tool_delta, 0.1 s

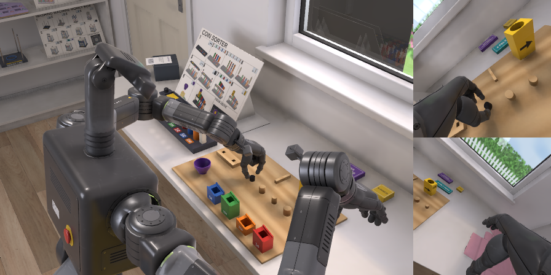R 270 712 739, 0 100 0, 85 0 53, 96, tips 15 -12 123, 21 106 124, 4 106 125, -13 107 122, -28 104 102. L 118 949 1232, 0 100 0, -85 0 -53, 13, tips 15 -27 125, 15 -67 126, 7 -43 74, -10 -40 66, -21 -39 60. Base. Camera 985, -2 55 84, 100 3 0

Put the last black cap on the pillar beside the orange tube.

R500500500500500500500 L500500510500500500493t499495500i500506500m500500500r500500500l500500500 B500500500
